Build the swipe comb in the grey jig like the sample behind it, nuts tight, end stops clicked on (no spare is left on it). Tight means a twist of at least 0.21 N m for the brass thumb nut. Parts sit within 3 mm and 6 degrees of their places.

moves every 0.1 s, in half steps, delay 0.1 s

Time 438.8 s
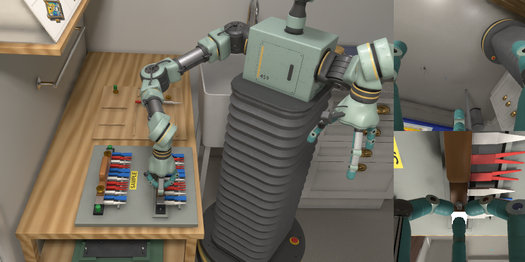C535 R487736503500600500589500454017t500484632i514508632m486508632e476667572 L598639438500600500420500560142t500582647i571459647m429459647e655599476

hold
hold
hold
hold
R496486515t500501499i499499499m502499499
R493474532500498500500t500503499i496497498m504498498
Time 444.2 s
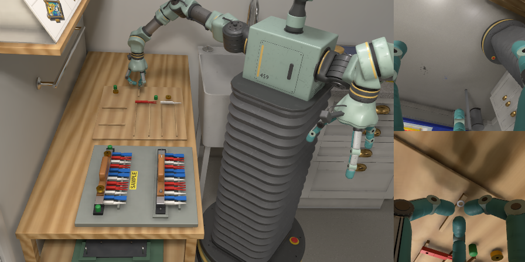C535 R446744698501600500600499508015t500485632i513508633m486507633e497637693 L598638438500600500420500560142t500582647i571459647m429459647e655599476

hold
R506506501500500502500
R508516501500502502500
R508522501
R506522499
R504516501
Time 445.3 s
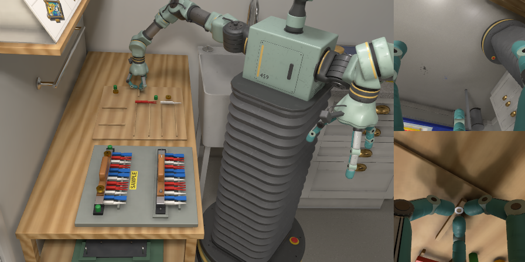C535 R447749698500600500600500507015t500485632i513508633m486507633e495640692 L598638438500600500420500560142t500582647i571459647m429459647e655599476

hold
R502498500
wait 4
Rm500501500
hold
Rt500505500i496497500m504498500
hold
Rt500505500i495498500m504497500
Rt500504500i495498500m504497500
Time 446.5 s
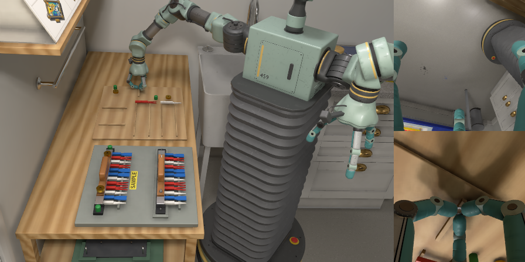C535 R447749698500600500600500507007t500489632i510505633m490506633e495640692 L598638438500600500420500560142t500582647i571459647m429459647e655599476

Rt500500499i499500500m501500500
R502500502t500502498i496498497m503498497
Rt500503497i495497495m505497495
Ri495498496m505497496
R502498500
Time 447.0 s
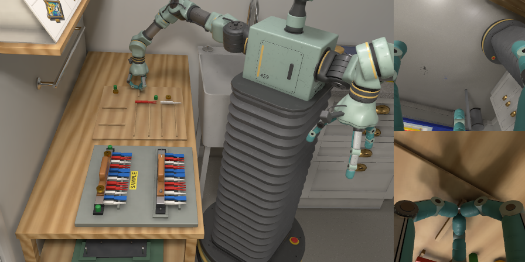C535 R447750698500600500600500507006t500489632i509505633m490506633e495640692 L598638438500600500420500560142t500582647i571459647m429459647e655599476

hold
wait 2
R505482491
R508468476500498500500
R518460446500496500500
R527462415500492500500
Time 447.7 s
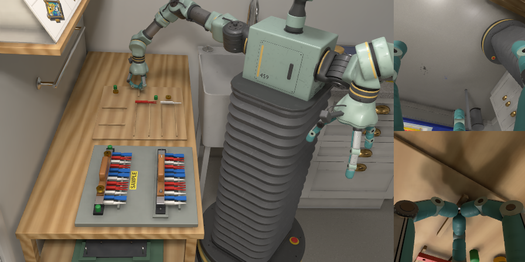C535 R447747696500600500600500508006t500489632i509505633m490506633e496639692 L598638438500600500420500560142t500582647i571459647m429459647e655599476

R534470387500488500500
R539476368500486500500e494464491
R540480362498486500500
R542480357498486500500
R542480359498486500500
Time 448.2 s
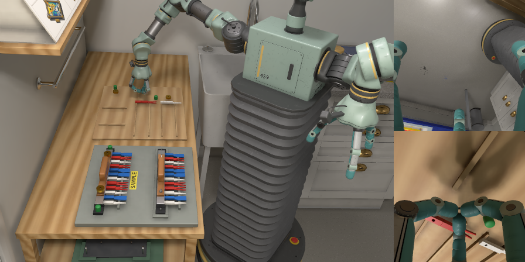C535 R453743674500600501599500515006t500489632i509505633m490506633e496630692 L598639438500600500420500560142t500582647i571459647m429459647e655599476

R542480357500486500500
R544482357500486500500
R542482357500486500500
R542482357498486500500
R542482357498486500500
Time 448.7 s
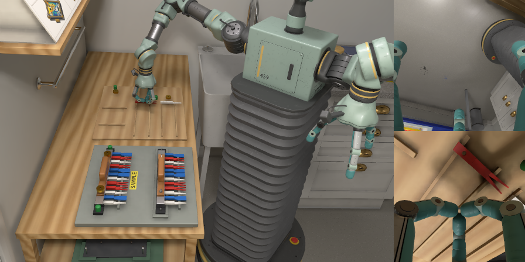C535 R460740647500600501597500525006t500489632i509505633m490506633e491630687 L598638438500600500420500560142t500582647i571459647m429459647e655599476

R542480357498486500500
R542480359500486500500
R542480359500486500500
R542482357498486500500
R542482357498486500500
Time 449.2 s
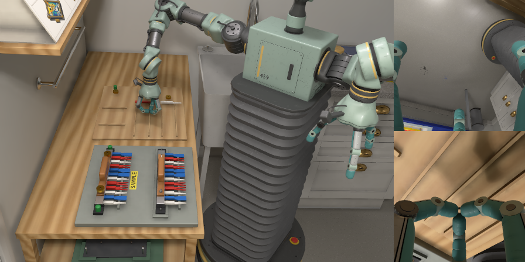C535 R468736620500600500594500534006t500489632i509505633m490506633e481637679 L598638438500600500420500560142t500582647i571459647m429459647e655599476

R542482357498486500500
R542480357500486500500
R542480359500486500500e442564380
R542480357500486500500e446560367
R542482359500486502500i496497497m506498497e451550360
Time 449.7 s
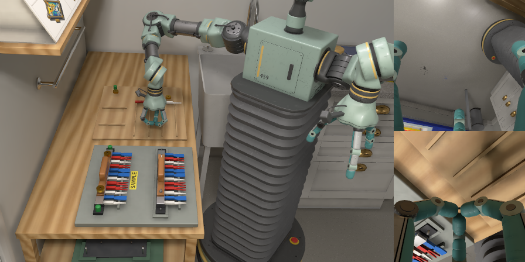C535 R475733593500600500591500542006t500489632i509505633m490506633e470650662 L598638438500600500420500560142t500582647i571459647m429459647e655599476

R542482357498486502500e458542355
R544482359498486500500e467536349
R542480359498486500500e476530350
R541482366500486500500e486528350
R535494381500488500500
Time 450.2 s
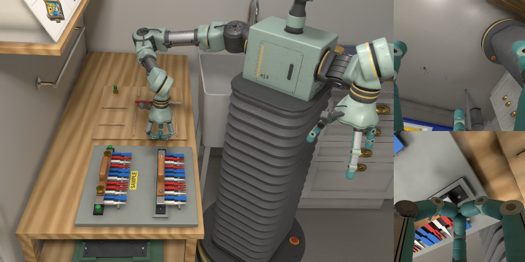C535 R483731566500600500586500550006t500489632i510505633m491506633e462658635 L598639438500600500420500560142t500582647i571459647m429459647e655599476

R531506402500490500500
R522524434
R514534461
R507530483
hold
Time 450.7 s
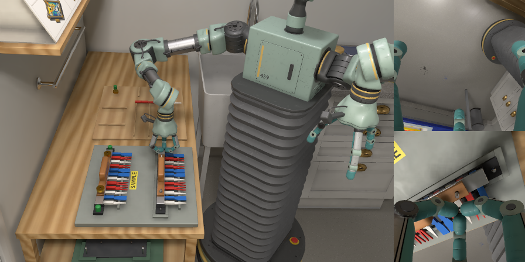C535 R487733550500600500584500555006t500489632i510505633m491506633e462663615 L598639438500600500420500560142t500582647i571459647m429459647e655599476

hold
R500500502
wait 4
R499498504
hold
hold
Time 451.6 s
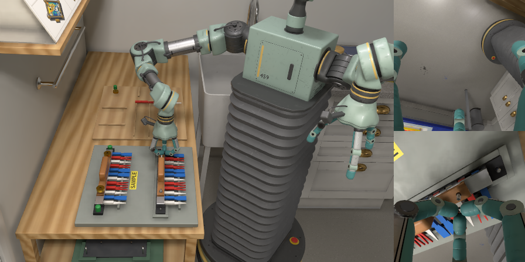C535 R487735549500600500584500555006t500489632i510505633m491506633e462664615 L598639438500600500420500560142t500582647i571459647m429459647e655599476

hold
hold
R492502503
R485506507
R483508507
R489506506
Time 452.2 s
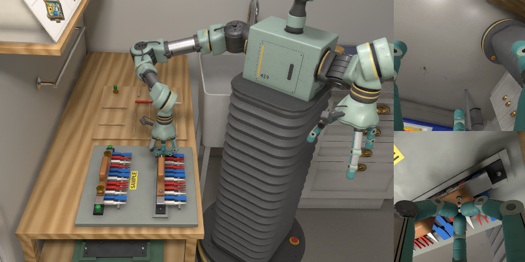C535 R486736550500600500584500555006t500489632i510505633m491506633e462664615 L598639438500600500420500560142t500582647i571459647m429459647e655599476

R497506505
R500506502
R502506502i494498496m504497496
R502506502
R502506502
